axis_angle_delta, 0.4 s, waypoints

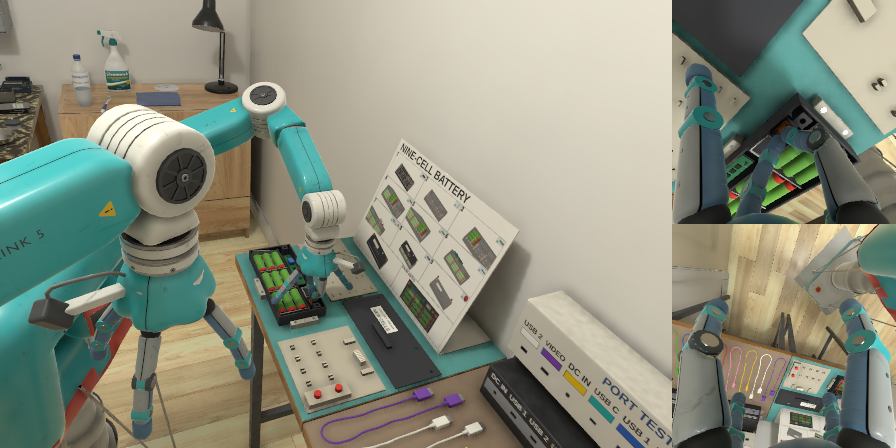R 345 -238 329, 0 0 -100, 0 100 0, 126, tips 0 -73 123, 72 0 123, 0 72 123, -72 0 123. L 460 219 39, -1 0 -100, 45 -89 -1, 0, tips 0 5 123, 85 0 118, 0 -7 123, -86 0 117. Base. Camera 484 -544 699, 1 85 -53, 99 6 11

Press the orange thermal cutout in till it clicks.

right position: -0.1 0.0 0.0; rotation: -0.35 -0.93 0.13 0.1
left position: 2.9 -3.7 1.5; rotation: -0.33 -0.90 -0.28 0.5; gripper: 2.2; thumb: 0.0 1.6 0.0; index: 1.0 0.0 -0.8; middle: 0.0 -1.4 -0.1; ring: -0.7 0.0 -0.5
base: 0.0 0.0 0.0
